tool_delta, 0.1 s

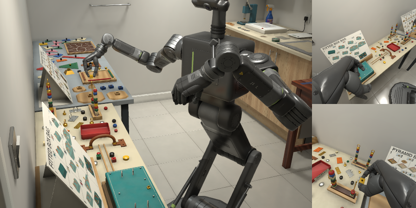R -355 623 1789, 4 92 -40, -94 -10 -34, 7, tips 16 30 124, 16 59 125, 6 45 64, -10 43 57, -22 42 52. L 104 450 1041, 0 92 39, 100 -2 6, 29, tips 15 -16 124, 15 -78 125, 6 -44 74, -10 -41 66, -22 -39 59. Base. Camera 826, 0 41 91, 100 -1 0

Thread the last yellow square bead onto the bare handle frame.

R504500502500500500493t501505499i500494498m500500500r500500499l500500500 L500500500500500500501t500500500i500500500m500500500r500500500l500500500 B500500500
